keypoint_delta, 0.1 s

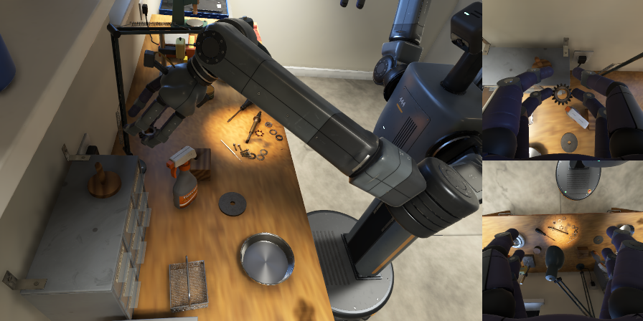R 311 257 915, -1 100 -1, 8 -1 -100, 151, tips 22 -87 176, 22 87 176, -22 87 176, -22 -87 176. L -165 446 499, -67 74 -5, -7 0 100, 32, tips 22 25 176, 22 -25 176, -22 -28 176, -22 28 176. Camera 811, 8 73 68, 99 -11 0

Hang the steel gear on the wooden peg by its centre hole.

R500500500500500500500500500 L461496467499498504499498496t500500500i500500500m500523493r500476492
